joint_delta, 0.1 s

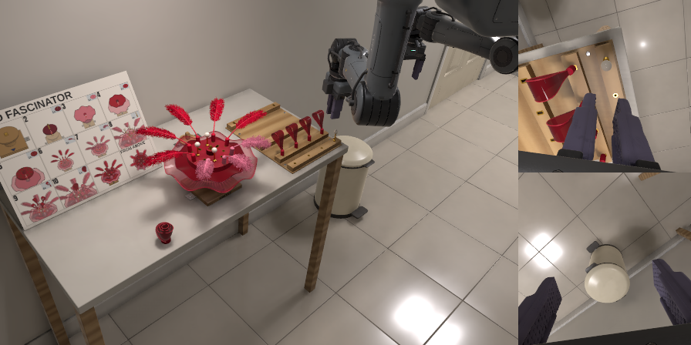R joints 16 -4 -14 73 4 -89 11, 510 -126 962, 0 0 -100, 0 100 0, 94. L joints -12 3 -13 101 10 -89 99, 353 185 937, 0 0 -100, -100 -8 0, 20. Torso joints 679. Base. Camera -804 737 1703, 75 -21 -63, -23 -97 5

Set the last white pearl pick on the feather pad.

R500499500500500500500500 L520489475435509545514500 B500500500
